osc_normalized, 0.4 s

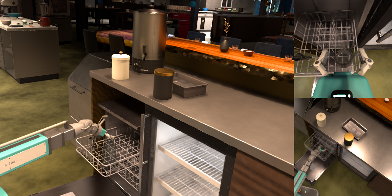R 783 -175 496, 76 -34 -56, -40 -92 1, 70. Camera -474 -1012 1298, 85 40 -34, 45 -89 5

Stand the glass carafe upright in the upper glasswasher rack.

[0.000, 0.001, 0.247, 0.000, 0.000, 0.000, -0.99]
